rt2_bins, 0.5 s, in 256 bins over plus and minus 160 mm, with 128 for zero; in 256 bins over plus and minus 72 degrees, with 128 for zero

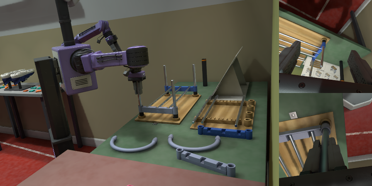R 359 -160 161, 0 0 -100, -62 79 0, 16. L 420 278 372, 32 -22 -92, 56 83 0, 94. Base. Camera -173 -1439 543, 37 89 -27, 90 -42 -12

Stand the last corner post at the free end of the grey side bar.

0 127 129 142 128 128 128 127 128 128 128 128 128 128 0 128 128 128
